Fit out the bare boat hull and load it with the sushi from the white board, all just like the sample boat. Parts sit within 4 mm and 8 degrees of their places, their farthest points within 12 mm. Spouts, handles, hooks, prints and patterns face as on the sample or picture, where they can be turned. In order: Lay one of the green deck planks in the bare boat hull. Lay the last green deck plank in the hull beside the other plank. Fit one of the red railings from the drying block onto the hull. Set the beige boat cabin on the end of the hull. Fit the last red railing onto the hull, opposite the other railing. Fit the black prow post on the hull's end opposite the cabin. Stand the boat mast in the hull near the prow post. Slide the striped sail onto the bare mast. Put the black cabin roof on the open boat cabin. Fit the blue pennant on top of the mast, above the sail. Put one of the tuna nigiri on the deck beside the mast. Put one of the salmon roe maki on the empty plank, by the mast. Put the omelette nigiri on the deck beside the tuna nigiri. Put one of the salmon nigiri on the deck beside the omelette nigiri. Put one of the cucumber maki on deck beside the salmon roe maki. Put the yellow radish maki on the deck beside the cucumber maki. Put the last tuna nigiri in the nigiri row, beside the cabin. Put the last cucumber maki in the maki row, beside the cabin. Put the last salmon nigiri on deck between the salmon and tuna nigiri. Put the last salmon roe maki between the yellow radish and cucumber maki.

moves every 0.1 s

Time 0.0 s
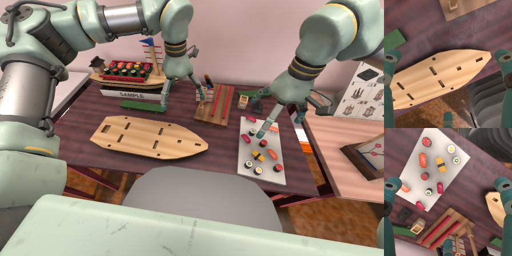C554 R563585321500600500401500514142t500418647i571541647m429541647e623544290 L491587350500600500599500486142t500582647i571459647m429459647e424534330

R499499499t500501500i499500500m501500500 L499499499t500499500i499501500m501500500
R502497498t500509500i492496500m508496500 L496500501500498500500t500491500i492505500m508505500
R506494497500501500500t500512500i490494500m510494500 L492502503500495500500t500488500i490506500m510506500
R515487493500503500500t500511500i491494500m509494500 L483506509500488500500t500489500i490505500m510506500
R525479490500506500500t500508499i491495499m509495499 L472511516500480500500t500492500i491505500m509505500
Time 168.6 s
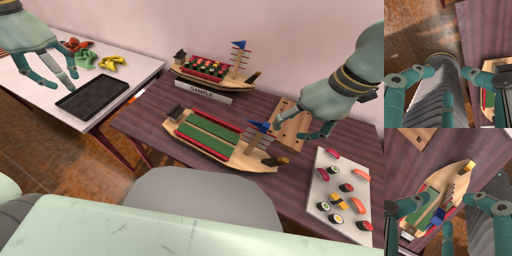C554 R574581309496599513461510409055t500462647i529517647m469517647e636547273 L417560332500600500520500598046t500531646i527484647m474484647e371530287

R569545486503484501500i501501500
R568548486503484501500t500501500
R567549487502484501500
R567549486502484501500
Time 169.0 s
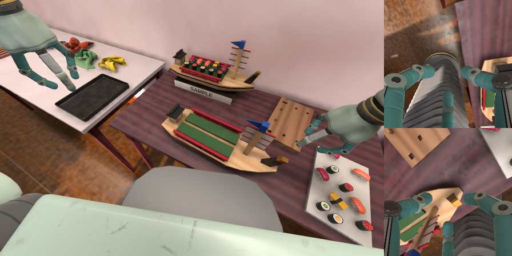C554 R596597305491599514478512403055t500465647i530518647m470518647e646554245 L417560332500600500520500598046t500531646i527484647m474484647e371530287

R567549487502485501500
R566550486502485501500
R564549487502485502500
R560548488502486501500
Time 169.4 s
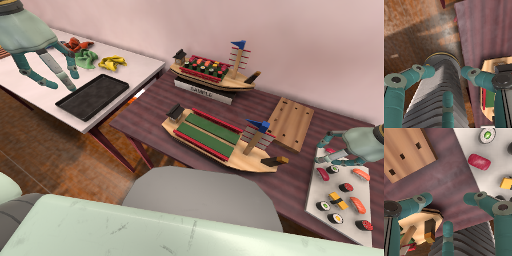C554 R617614301486598514495513401055t500465647i530518647m470518647e647554226 L417560332500600500520500598046t500531646i527484647m474484647e371530287

R550545490502488501500
R537541492502491500500
R523532495
R512522497501497500500
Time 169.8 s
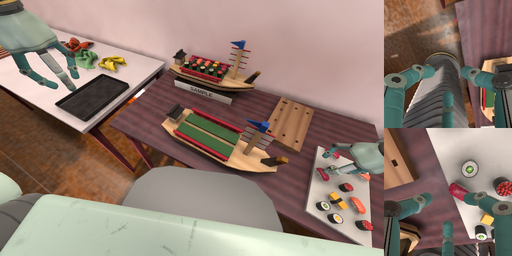C554 R630627298483598514505515401055t500465647i530518647m470518647e647554222 L417560332500600500520500598046t500531646i527484647m474484647e371530287

R505512498
hold
hold
hold
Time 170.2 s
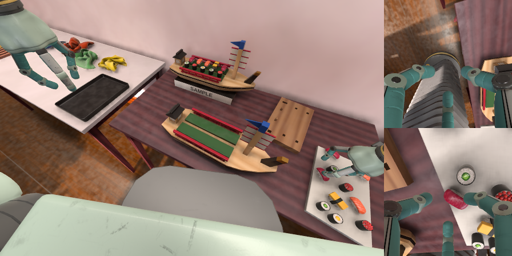C554 R633631298483598514507515401055t500465647i530518647m470518647e647554222 L417560332500600500520500598046t500531646i527484647m474484647e371530287

hold
hold
hold
R498498500
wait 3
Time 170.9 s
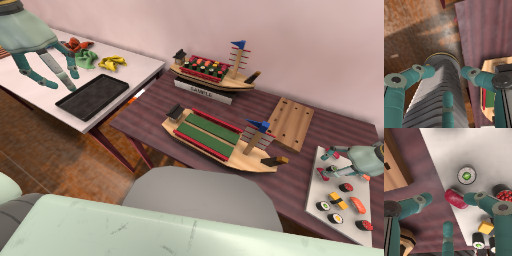C554 R632631298483598514507515401055t500465647i530518647m470518647e647554222 L417560332500600500520500598046t500531646i527484647m474484647e371530287

hold
R499504499500502500500t500506500i495497500m505497500
R499509499500503500500
R500516499500504500500t500506500m505497500
R500519499500504500500t500503499i497498499m503498499
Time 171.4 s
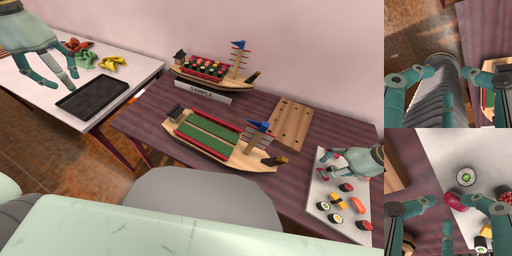C554 R632635298484598514504515401043t500471647i526515647m474515647e647555222 L417560332500600500520500598046t500531646i527484647m474484647e371530287

R500520499t500504498i495497498m505497498
R500517499t500501500i499499500m501499500
R500511499
hold
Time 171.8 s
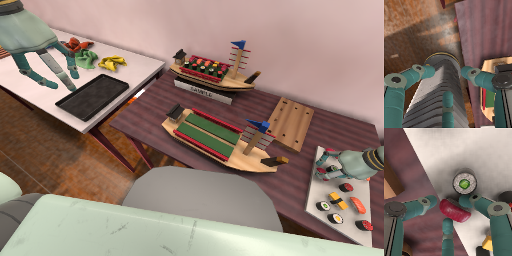C554 R632640298484598514502515401040t500472647i524514646m476514647e647556224 L417560332500600500520500598046t500531646i527484647m474484647e371530287

hold
R499499499
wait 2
Rt500505500i496498500m505497500
hold
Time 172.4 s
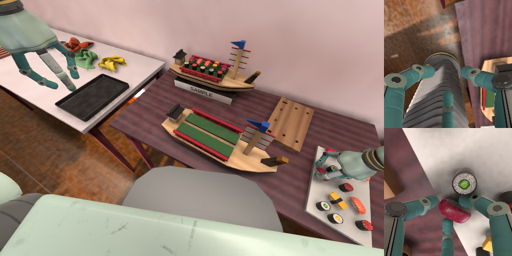C554 R632641298484598514502515401036t500474647i523513647m478513647e647556224 L417560332500600500520500598046t500531646i527484647m474484647e371530287

Rt500505500i496498500m505497500
Rt500505500i496498500m505497500
Rt500505500i496498500m505497500
Rt500505500i499500500m501500500
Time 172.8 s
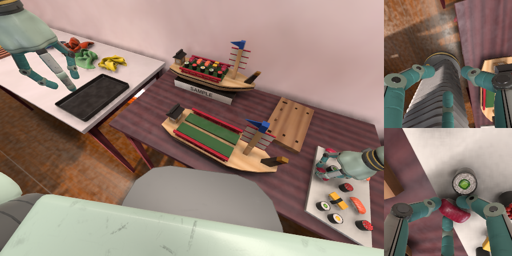C554 R632641298484598514502515401027t500480647i520511647m481510648e647556224 L417560332500600500520500598046t500531646i527484647m474484647e371530287

Rt500505500
Rt500502499i495498498m506498498
Rt500502498i493496497m508496496
Rt500502499m509495497
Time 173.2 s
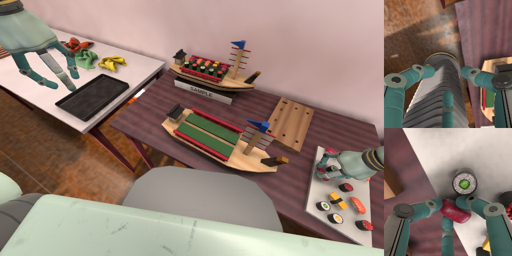C554 R632641298484598514502515401024t500482646i520511647m483510647e647556224 L417560332500600500520500598046t500531646i527484647m474484647e371530287

R499496499t500503499m507496498
R498490501500499500500i494498498m506497498
R493480506500493499500
R485470514500485500500
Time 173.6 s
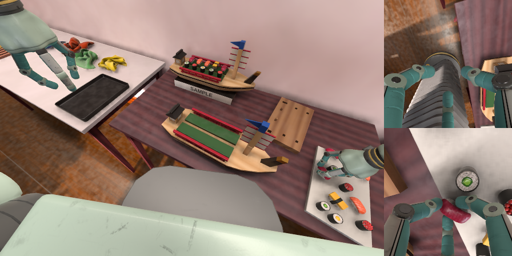C554 R631637299484598514506515401024t500482647i519511646m483509647e647556224 L417560332500600500520500598046t500531646i527484647m474484647e371530287

R472462524500473500500
R460459535500462500500
R450458542500453500500e496511561
R445458544500448500500
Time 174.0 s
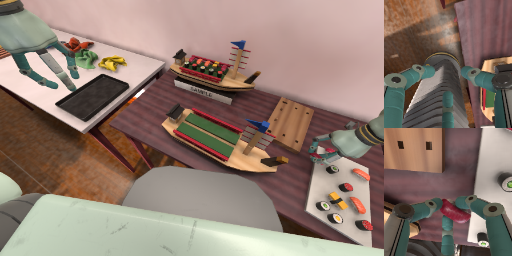C554 R619625310479598506546515412023t500482647i519511646m483509647e647559235 L417560332500600500520500598046t500531646i527484647m474484647e371530287

R442457542500446500500
R439457539500445500500
R436457535500444500500
R433458530500444500500
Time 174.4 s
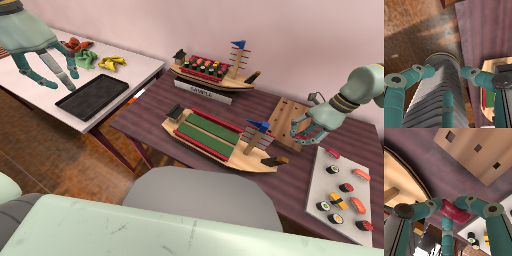C554 R599611323480598492588515456023t500482647i519511646m483509647e642558260 L417560332500600500520500598046t500531646i527484647m474484647e371530287

R432458526500445500500
R430459521500446500500
R428460516500447500500
R426461512500448501500
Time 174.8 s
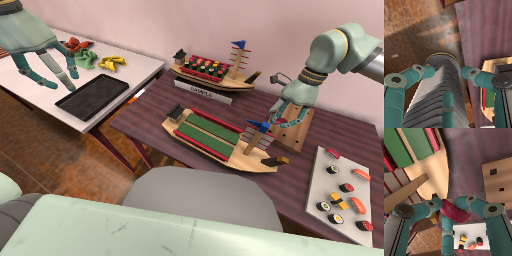C554 R576598330488598482598515515023t500482647i519511646m483509647e630549283 L417560332500600500520500598046t500531646i527484647m474484647e371530287

R426463509500450501500
R427466506500451501500
R433476503500455500500
R442490500500461500500
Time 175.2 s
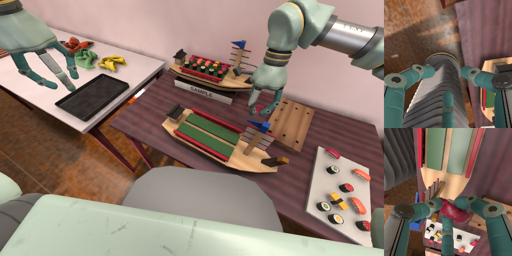C554 R556589332497598478579515559023t500482647i519511646m483509647e612538300 L417560332500600500520500598046t500531646i527484647m473484647e371530287

R457511498500470500500
R475532496500479501500
R491550494500487501500
R502561492501492501500e503543504
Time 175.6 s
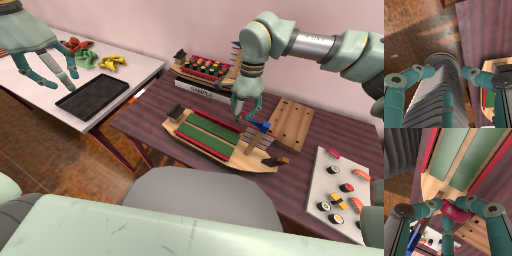C554 R545599331504597478558516580023t500482647i519511646m483509647e603540307 L417560332500600500520500598046t500531646i527484647m474484647e372530287

R505561492501495501500
R503554494501496501500
R501541496
R499529498
